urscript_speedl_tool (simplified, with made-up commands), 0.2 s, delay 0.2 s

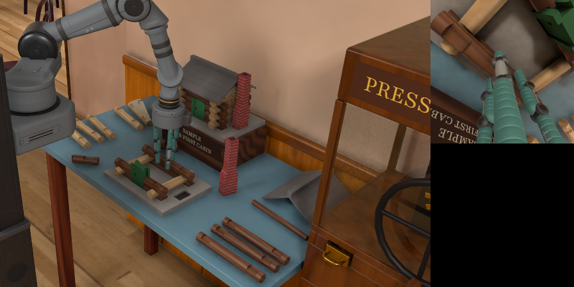R -96 939 1499, -2 100 -1, -69 -2 -72, 39. Base. Camera 997, 3 50 87, 100 -7 0

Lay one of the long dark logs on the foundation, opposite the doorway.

speedl(in_tool([0.000, 0.000, 0.000, 0.00, 0.00, 0.00]), a=5)
rq_move(197)
set_base([0.000, 0.000, 0.00])
